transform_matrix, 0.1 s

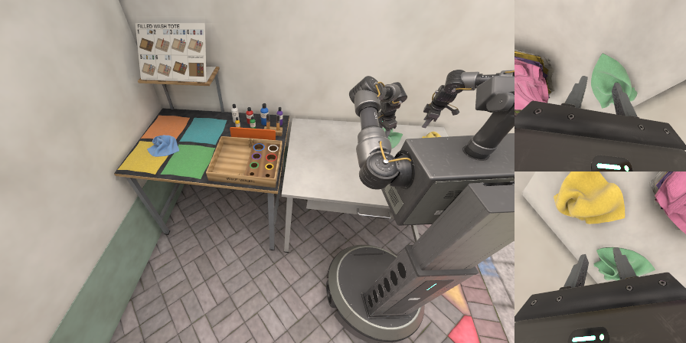R 625 -263 959, 22 -6 -97, -85 48 -22, 46. L 591 -28 924, 8 -17 -98, 96 29 3, 46. Base. Camera -486 644 1855, 67 3 -74, -2 -100 -6
right matrix: -0.480 -0.850 0.217 0.625 -0.876 0.480 -0.058 -0.263 -0.055 -0.217 -0.975 0.959; gripper: 0.046
left matrix: -0.276 0.958 0.082 0.591 0.942 0.286 -0.174 -0.028 -0.190 0.029 -0.981 0.924; gripper: 0.046
base: 0.000 0.000 0.000

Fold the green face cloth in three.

right matrix: -0.178 -0.962 0.207 0.639 -0.984 0.167 -0.067 -0.252 0.029 -0.216 -0.976 0.939
left matrix: -0.156 0.986 0.051 0.594 0.972 0.163 -0.172 -0.032 -0.178 0.022 -0.984 0.903
